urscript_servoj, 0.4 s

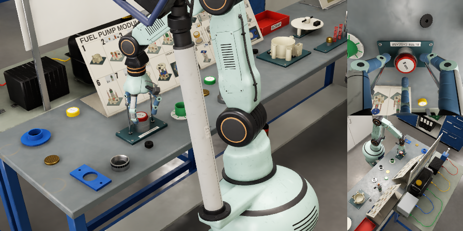R joints -17 -6 123 -4 51 -41, 317 95 71, 0 0 -100, 50 87 1, 72, tips 0 -44 147, 38 22 146, -38 22 147. Torso joints 144. Base. Camera -821 972 910, 64 -57 -51, -69 -72 -5
servoj([-0.2929, -0.1020, 2.1550, -0.0696, 0.8931, -0.7204])
rq_move(125)
set_thumb([0.000, -0.044, 0.147])
set_index([0.038, 0.022, 0.146])
set_middle([-0.038, 0.022, 0.147])
set_torso([0.144])
set_base([0.000, 0.000, 0.0000])

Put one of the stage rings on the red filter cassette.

servoj([-0.2998, -0.1547, 2.0905, -0.0655, 1.0102, -0.7225])
set_thumb([0.000, -0.045, 0.147])
